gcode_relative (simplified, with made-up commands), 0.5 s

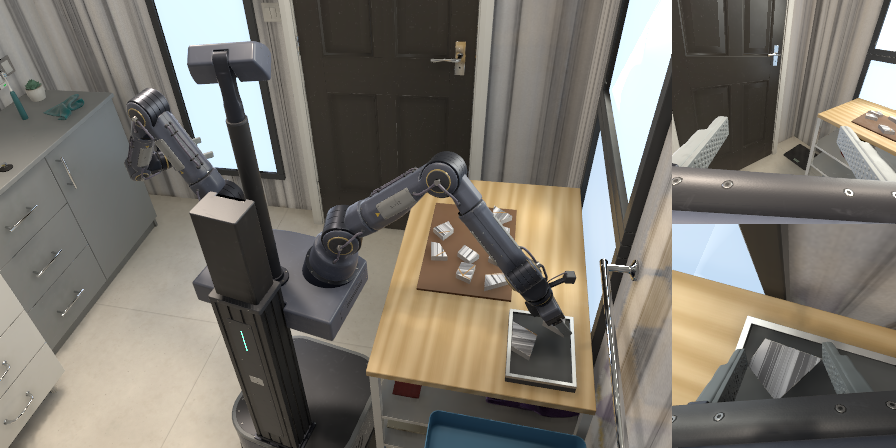R 117 -784 851, 27 -46 -85, -86 -51 0, 75. L 274 413 1075, 83 -56 -7, -56 -83 2, 110. Base. Camera -982 -775 2060, 67 38 -64, 42 -90 -10

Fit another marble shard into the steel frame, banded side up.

T1 G91 G1 X-19.3 Y-18.0 Z-13.4 A0.0 B-0.2 C2.1 S65.0
T2 G91 G1 X-0.4 Y-0.4 Z0.2
